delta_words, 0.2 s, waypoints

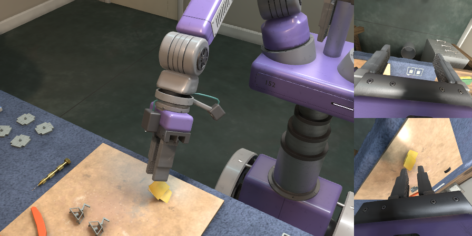R -35 531 497, -22 87 -44, 41 -33 -85, 22. L 316 322 621, 0 100 0, 85 0 -53, 94. Camera 1493, 0 63 78, 100 0 0

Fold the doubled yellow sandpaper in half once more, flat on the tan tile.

R right 2 up 4 near 7 tipaway 11 tipleft 2 close 8 L right 0
